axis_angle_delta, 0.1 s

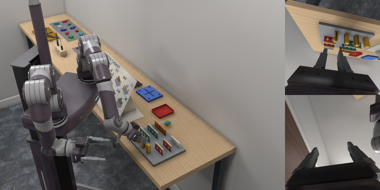R 369 -311 276, 97 24 -7, -24 97 6, 94. L 431 -30 130, 42 53 -74, -78 62 0, 34. Base. Camera 864 -1217 1238, -28 78 -56, 95 32 -2

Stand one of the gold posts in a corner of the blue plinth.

right position: 0.0 0.0 0.0
left position: 0.4 1.1 -1.2
base: 0.0 0.0 0.0
